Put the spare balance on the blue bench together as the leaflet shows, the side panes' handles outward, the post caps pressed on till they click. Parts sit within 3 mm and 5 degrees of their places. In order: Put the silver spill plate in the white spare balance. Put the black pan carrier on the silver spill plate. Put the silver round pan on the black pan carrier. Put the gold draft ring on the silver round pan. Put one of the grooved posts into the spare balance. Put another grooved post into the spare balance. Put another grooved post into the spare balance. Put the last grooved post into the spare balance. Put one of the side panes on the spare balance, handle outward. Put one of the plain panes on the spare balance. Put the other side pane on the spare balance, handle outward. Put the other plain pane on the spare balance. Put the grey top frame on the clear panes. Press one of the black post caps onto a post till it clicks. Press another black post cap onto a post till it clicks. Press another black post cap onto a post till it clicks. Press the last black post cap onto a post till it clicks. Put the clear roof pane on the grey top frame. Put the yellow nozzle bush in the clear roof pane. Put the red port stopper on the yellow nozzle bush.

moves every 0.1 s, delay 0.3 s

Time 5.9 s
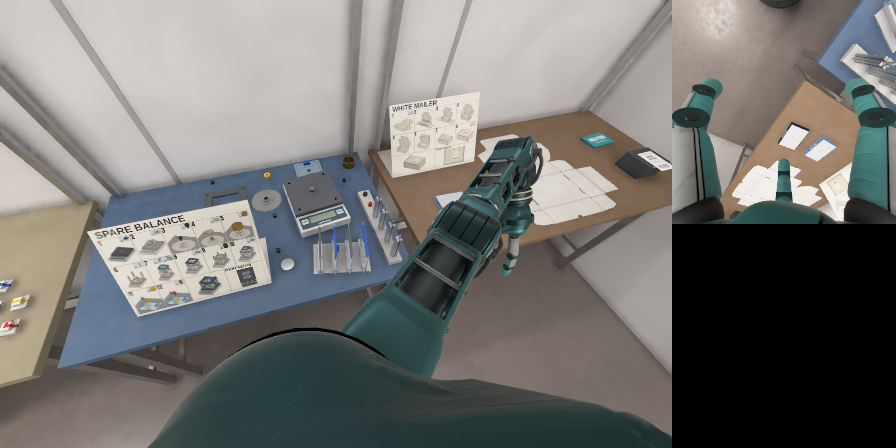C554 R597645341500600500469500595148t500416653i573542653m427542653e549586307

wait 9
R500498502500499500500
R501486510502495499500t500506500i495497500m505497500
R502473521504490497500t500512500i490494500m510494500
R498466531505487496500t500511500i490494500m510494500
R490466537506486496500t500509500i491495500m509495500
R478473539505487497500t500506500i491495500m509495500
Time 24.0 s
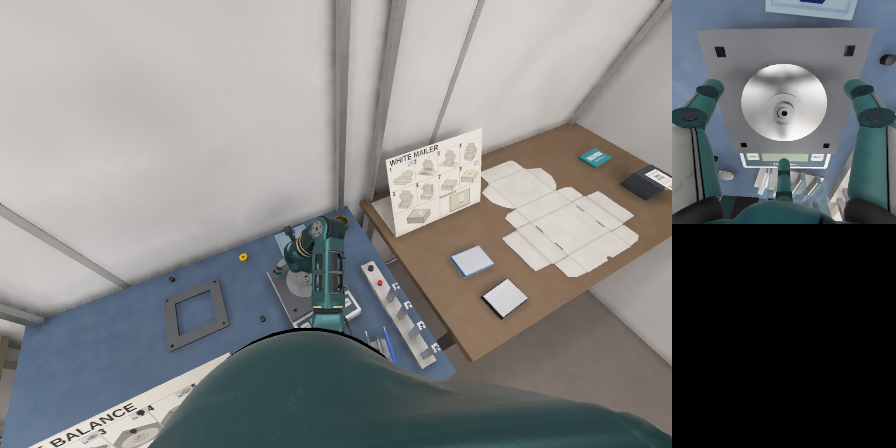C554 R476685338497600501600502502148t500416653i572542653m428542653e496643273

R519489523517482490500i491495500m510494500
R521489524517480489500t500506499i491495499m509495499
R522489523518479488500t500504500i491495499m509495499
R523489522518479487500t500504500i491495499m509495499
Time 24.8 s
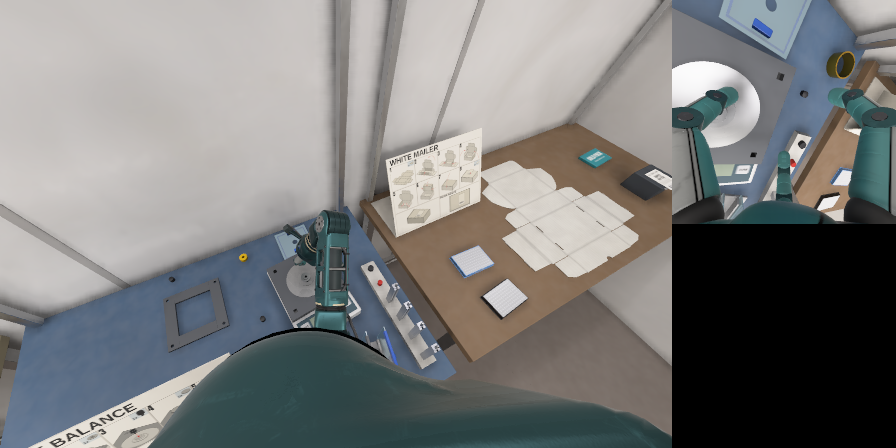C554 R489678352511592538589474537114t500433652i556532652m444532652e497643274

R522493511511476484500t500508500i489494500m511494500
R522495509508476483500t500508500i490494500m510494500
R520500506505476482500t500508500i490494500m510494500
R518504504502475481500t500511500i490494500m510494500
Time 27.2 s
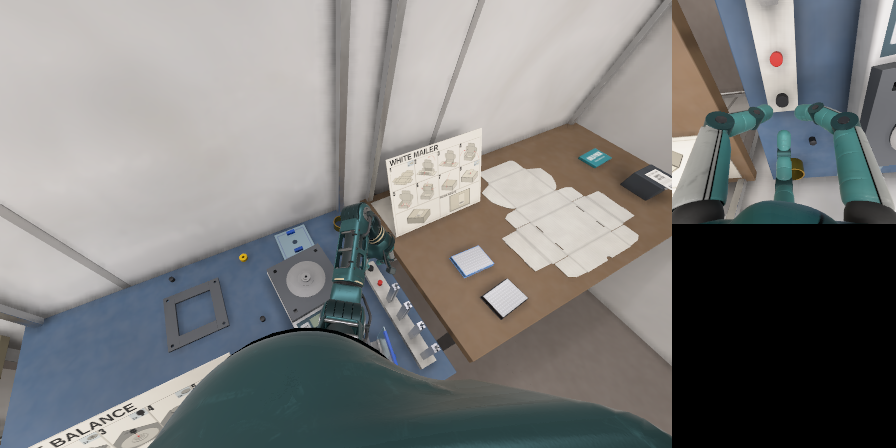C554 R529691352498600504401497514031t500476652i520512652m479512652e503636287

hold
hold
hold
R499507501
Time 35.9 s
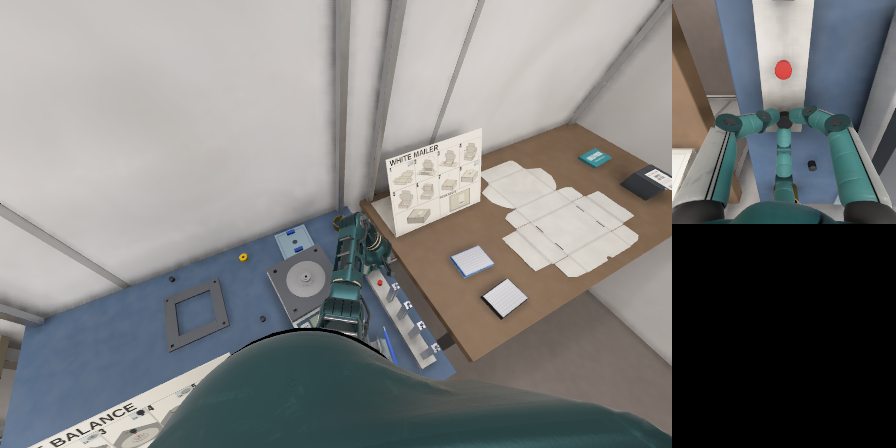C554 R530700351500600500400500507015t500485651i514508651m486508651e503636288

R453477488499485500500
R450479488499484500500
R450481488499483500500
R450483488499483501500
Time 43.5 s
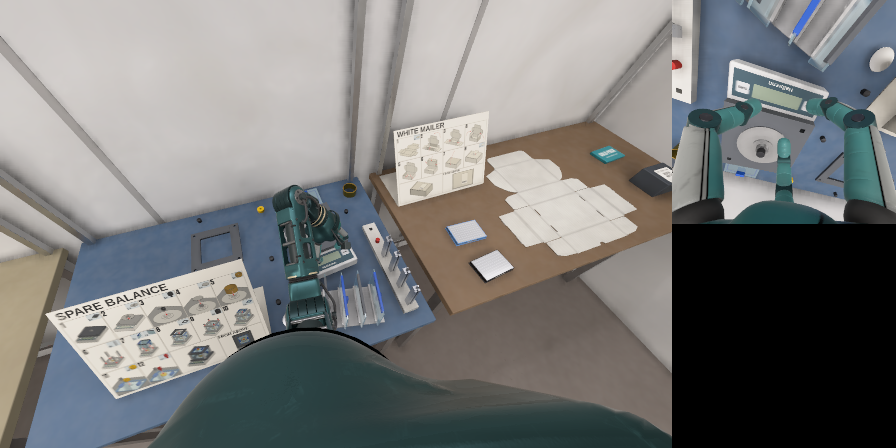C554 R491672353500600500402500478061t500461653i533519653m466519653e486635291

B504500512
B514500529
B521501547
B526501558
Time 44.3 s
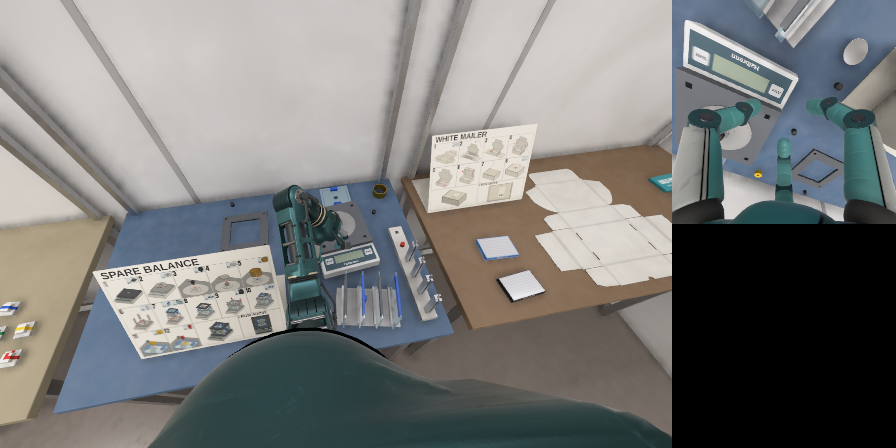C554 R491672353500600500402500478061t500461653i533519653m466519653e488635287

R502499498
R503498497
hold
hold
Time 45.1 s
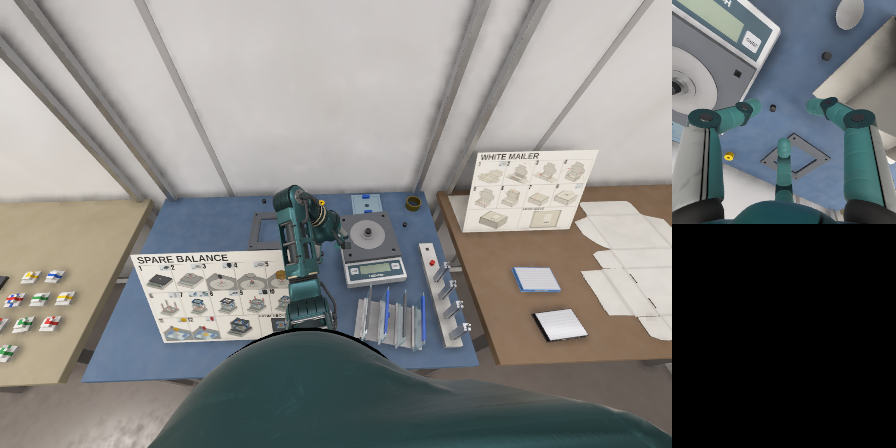C554 R491672353500600500403500478061t500461653i533519653m466519653e486635289

hold
hold
R506505488500502501500
R513510475500504501500
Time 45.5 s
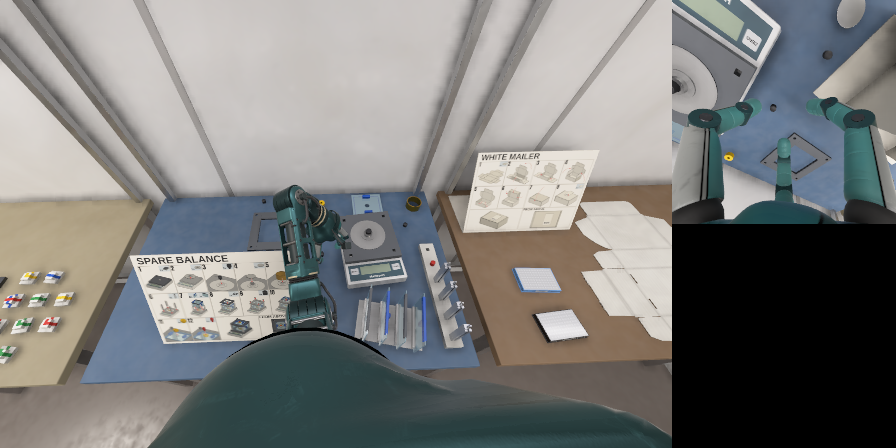C554 R491672353500600500403500478061t500461653i533519653m466519653e487635288

R517513464500504501500
R517515458501504501500
R512519455500504501500
R505521456500504500500
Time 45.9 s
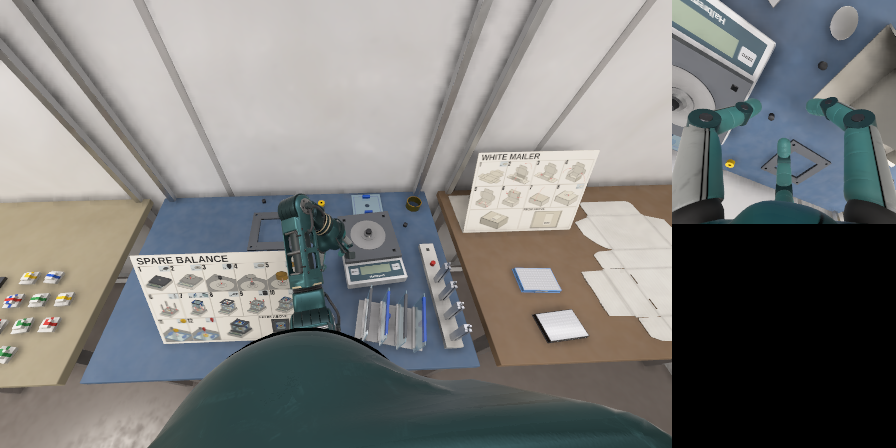C554 R495675346499600500402499481061t500461653i533519653m466519653e489638283

R498524459500504499500
R493526460500504499500
R489528462499505499500
R488529466499505499500
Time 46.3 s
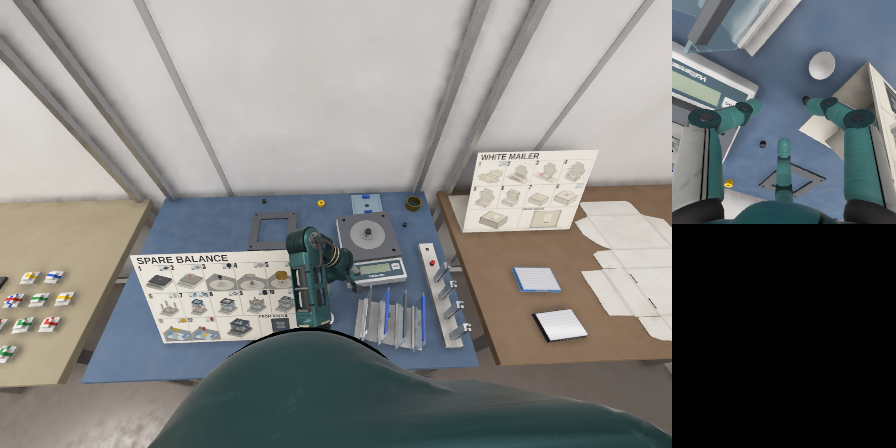C554 R498683328498600501401498487061t500461653i533519653m466519653e492646266

R491528477499504500500
R495524488499502500500
R498514496499501500500
hold
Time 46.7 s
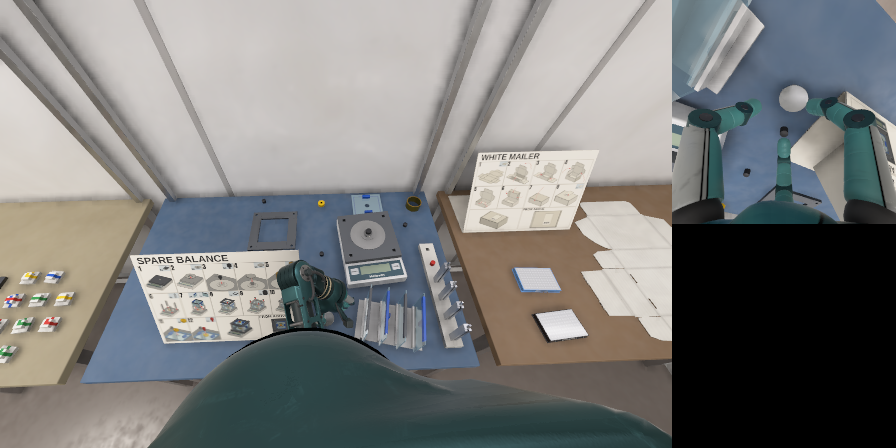C554 R494695313500600501400500494061t500461653i533519653m466519653e495648250

hold
hold
hold
R498507500
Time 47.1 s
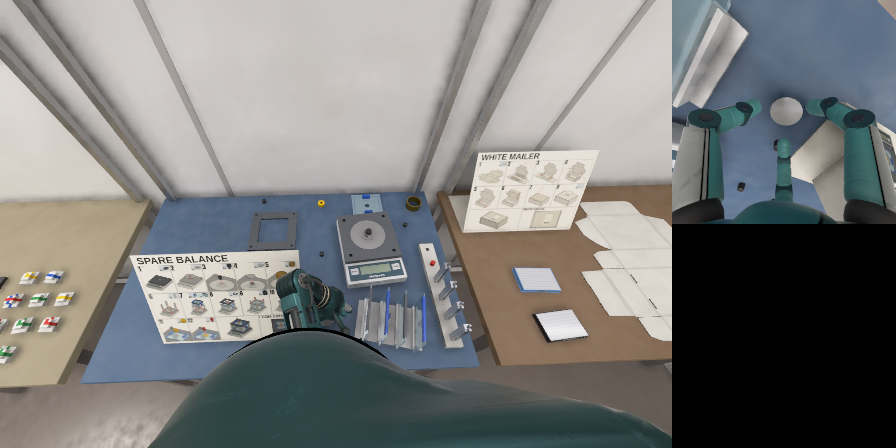C554 R494700310500600500400500495061t500461653i533519653m466519653e495648247

R496513500
R497515499
R499512499
R500507499
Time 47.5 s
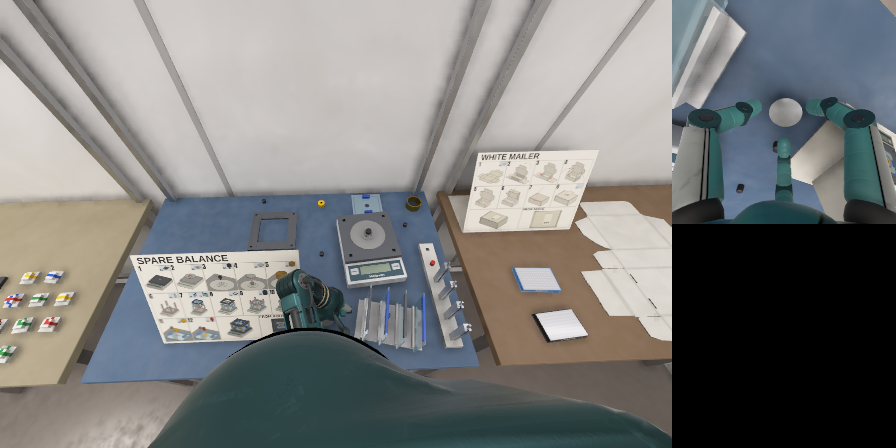C554 R493702311500600500400500495061t500461653i533519653m466519653e495648247

hold
hold
Rt500506500i495497500m505497500
hold
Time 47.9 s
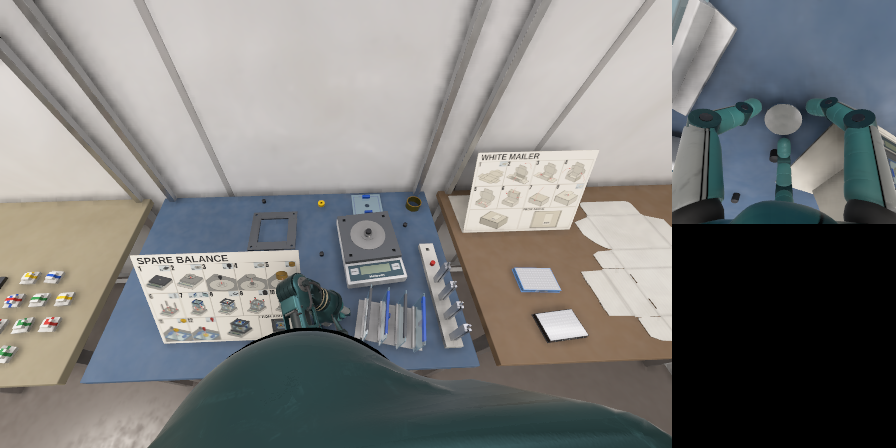C554 R493706310500600500400500495061t500461653i533519653m467519653e495648247

R501500500t500506500
Rt500506500i495497500m505497500
Rt500506500i495497500m505497500
Rt500506500i495497500m505497500
Rt500501500i498499500m505497500
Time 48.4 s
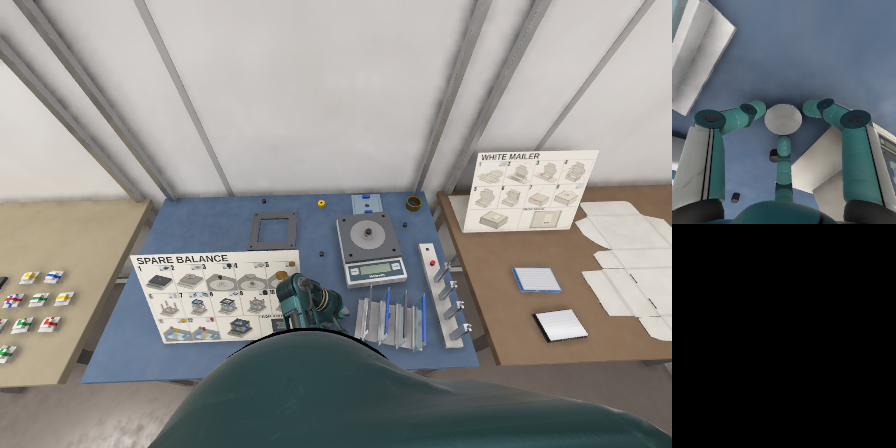C554 R493706310500600500400500495051t500467653i529517653m471517653e495648247

Rt500504498i496498498m504498498
Rt500508497i490495496m509495496
Rt500512496i485492494m514492494
Rt500512496m514492494
Ri486492494
hold
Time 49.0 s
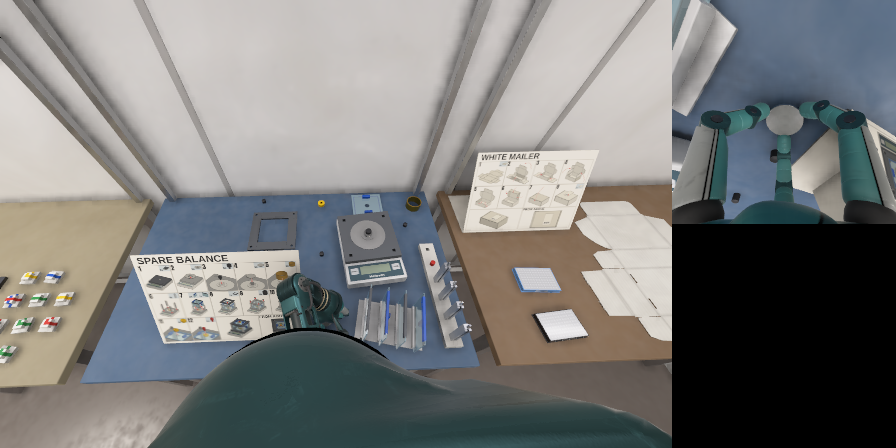C554 R493706310500600500400500495041t500472652i525515652m475515652e495648247

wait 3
R500490501
R502478504
R509468514
R515464524500499500500
R519464533500498500500
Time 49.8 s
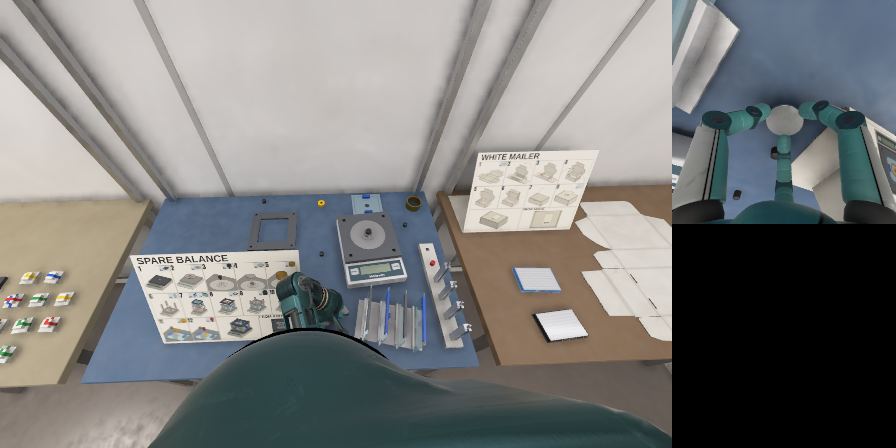C554 R493703311500600500400500495040t500473652i525514652m475514652e495648247

R521466537500497500500
R521468540
R520470541500499500500
R519470541500499499500
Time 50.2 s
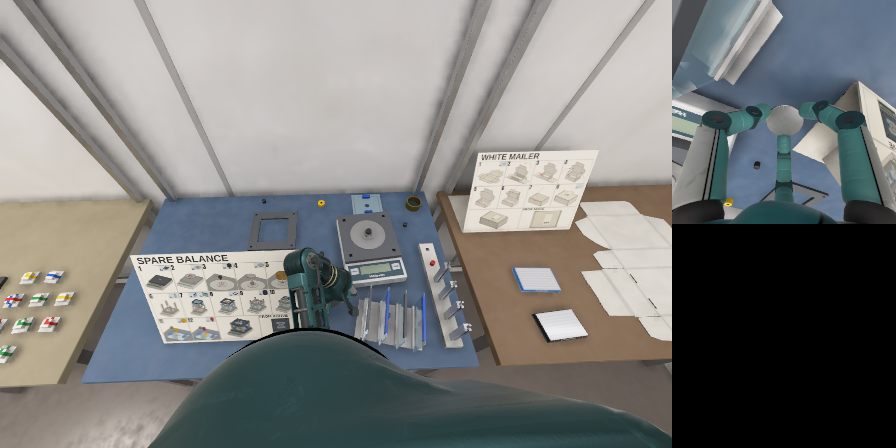C554 R499688322500600500400500493040t500473652i525514652m475514652e494648256

R519469541500499499500
R519468540
R519468540500499500500
R518467539
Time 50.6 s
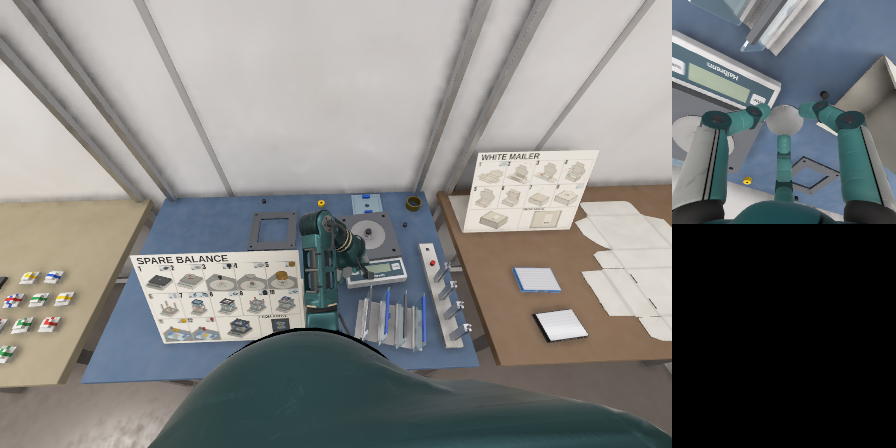C554 R508675339500600500400500491040t500473652i525514652m475514652e494643274

R519466538501499500500
R519465537501499499500
R519464537501498499500
R519464537
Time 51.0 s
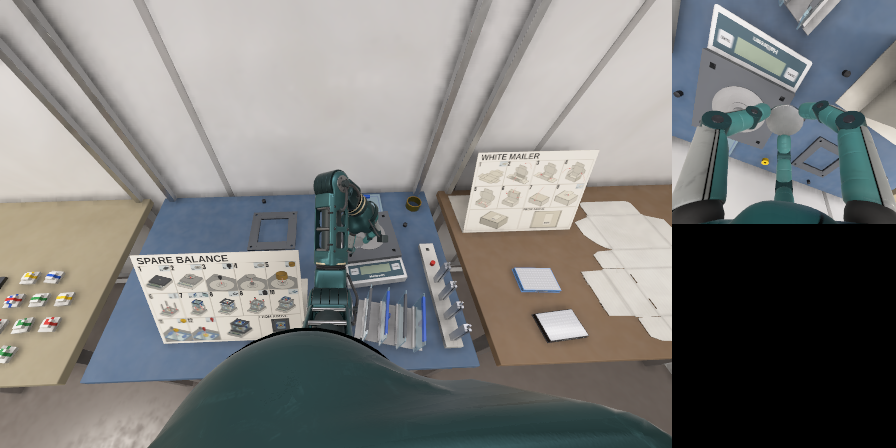C554 R516661356500600499401499490040t500473652i525514652m475514652e497633293

R519465535501498500500
R516470530
R513476523501499500500
R507486512
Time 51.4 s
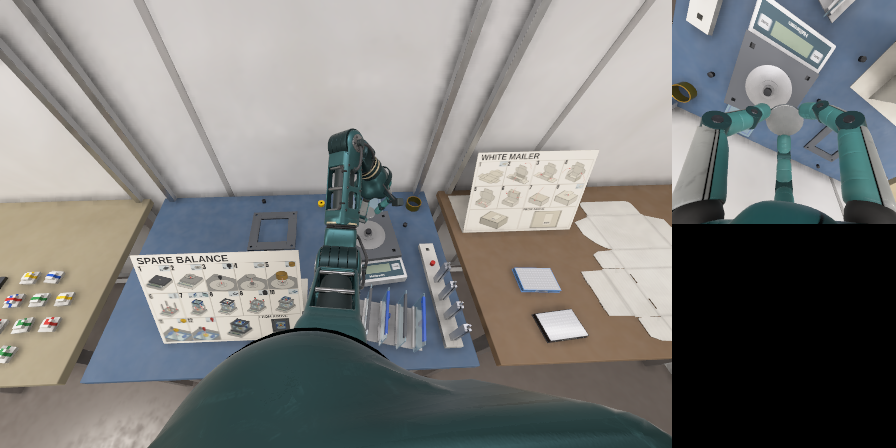C554 R524646372500600499401500488040t500473652i525514652m475514652e501618308

hold
hold
R499500500
hold
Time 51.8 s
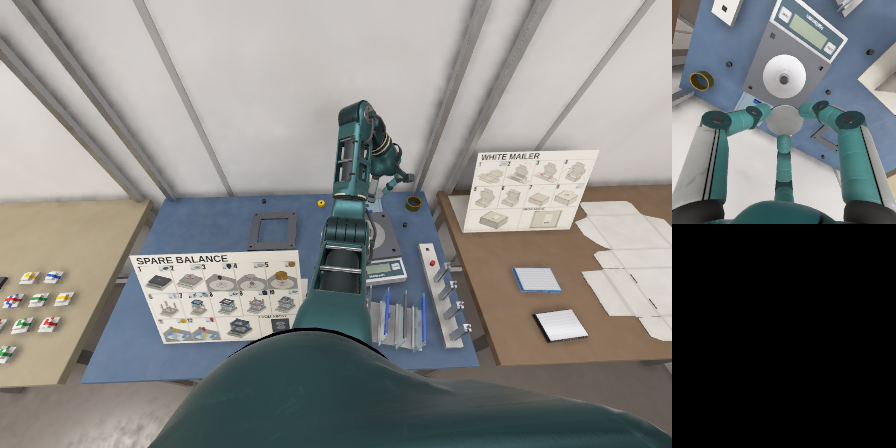C554 R528638380500600500401500486040t500473652i525514652m475514652e504606317

R500501500
R500506500e500506500
R500512500e500512500
R500518500e500518500
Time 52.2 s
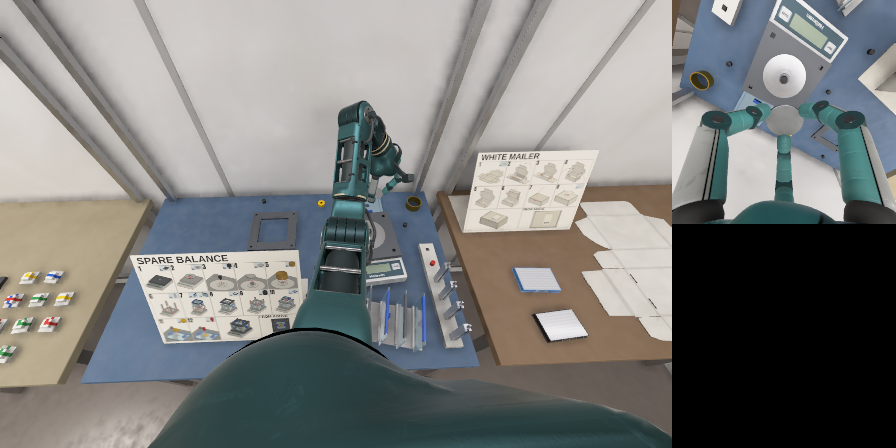C554 R528638380500600500401500486040t500473652i525514652m475514652e504606317

R500523500e500521500
R500525500e500523499
R500524500e500522499
R500520500e500520500
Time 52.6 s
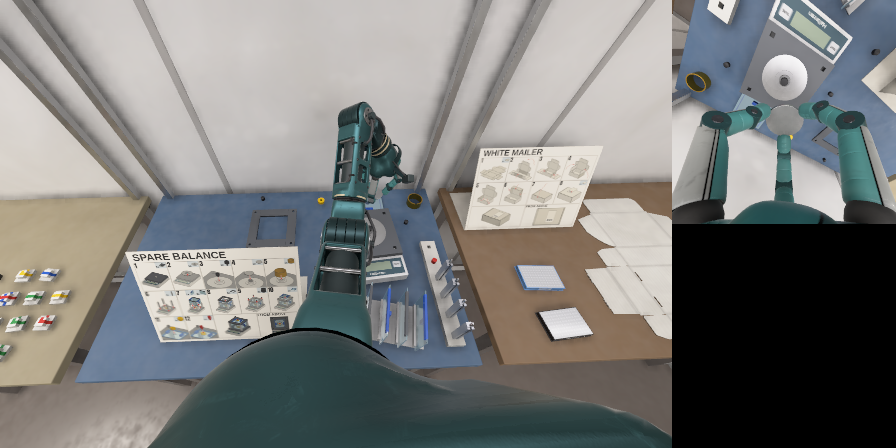C554 R528639380500600500401500486040t500473652i525514652m475514652e504606317

R500519499e500520500
R500518499e500519501
R500519500e500519500
R500518500e500519501
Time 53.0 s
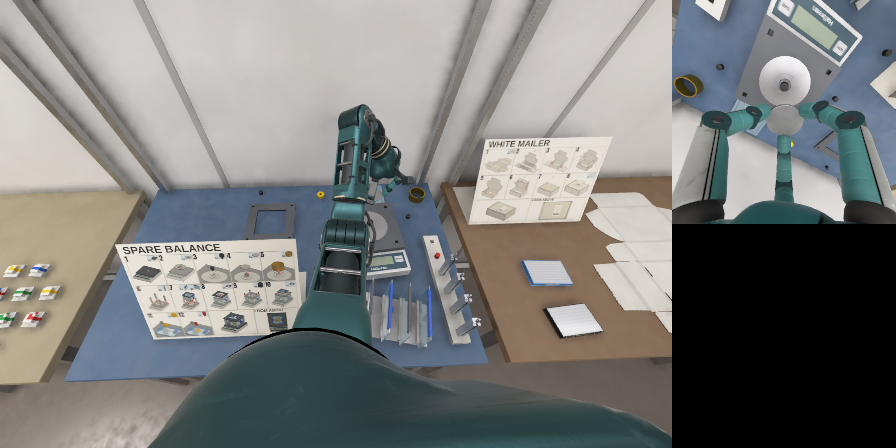C554 R528640380500600500401500486040t500473652i525514652m475514652e504607316

R500520500e500520500
R500519500e500519501
R500519500e500519501
R499519500e500520501
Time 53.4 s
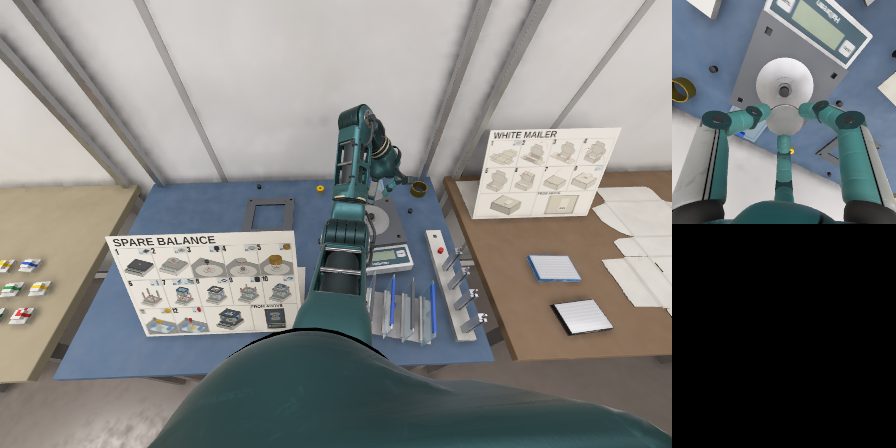C554 R529640380500600500401500486040t500473652i525514652m475514652e504606316

R499520500e500521500
R500518500e500520501
R500514500e500518502
R500508500e500511501
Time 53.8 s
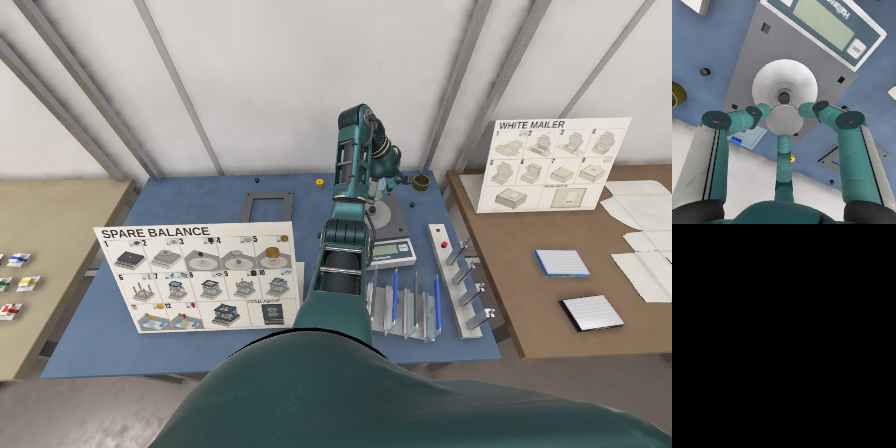C554 R528640380500600500401500486040t500473652i525514652m475514652e504606316

hold
hold
R500500499
hold
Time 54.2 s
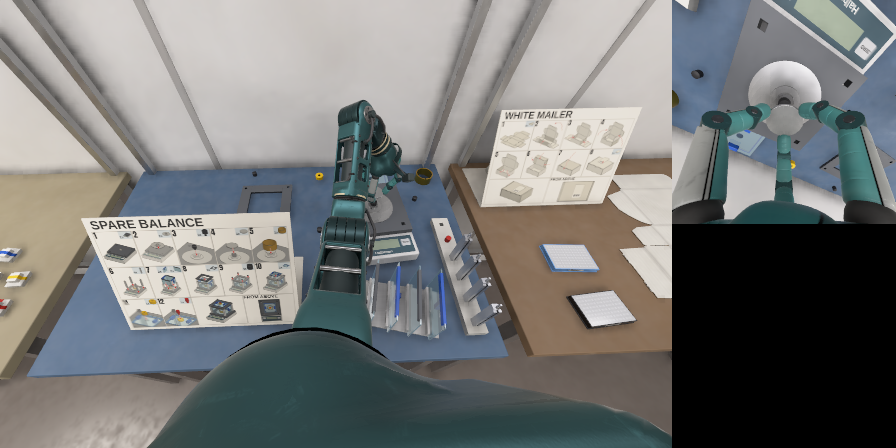C554 R528638380500600500401500486040t500473652i525514652m475514652e504606317

hold
R501507500499499500500
R501511499
R500509499
hold
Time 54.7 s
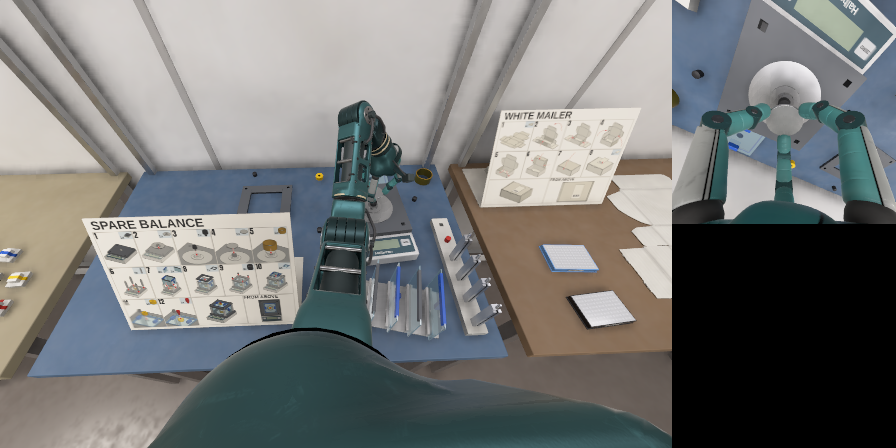C554 R528638380500600500401500486040t500473652i525514652m475514652e504606317

hold
hold
hold
R500507501
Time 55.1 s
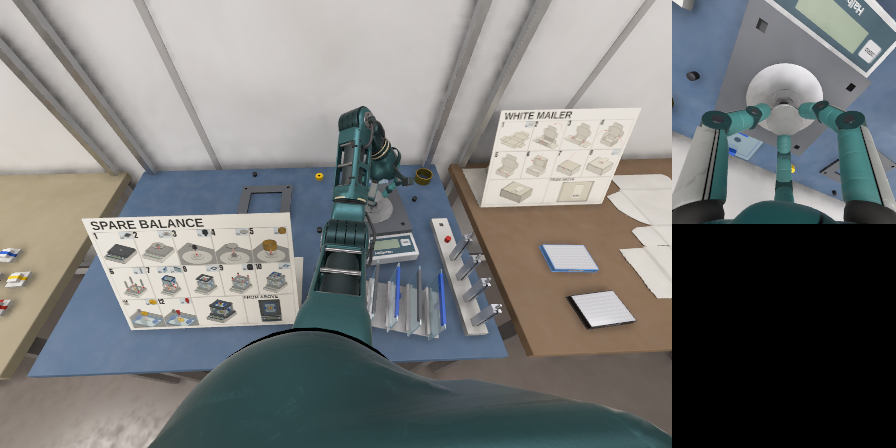C554 R529641380500600499401500485040t500473652i525514652m475514652e504607316

R500513501501500500500
R500512500
R500506500
R500503500
R500503500
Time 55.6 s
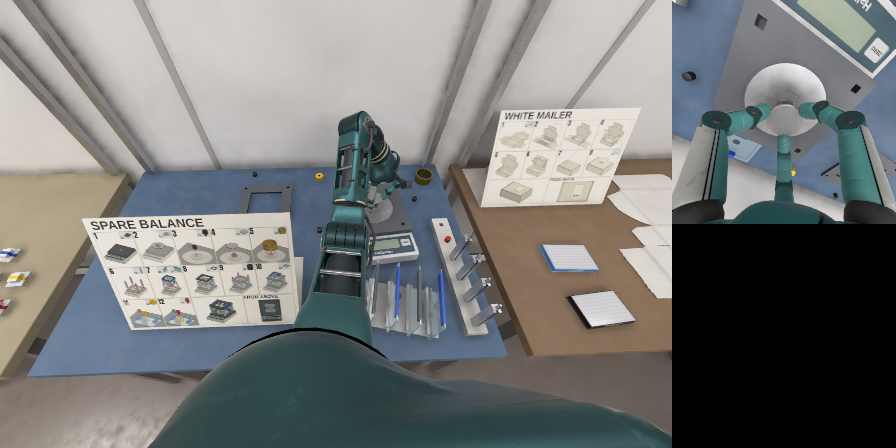C554 R528645380500600500401500485040t500473652i525514652m475514652e504608316

hold
hold
hold
R500502500
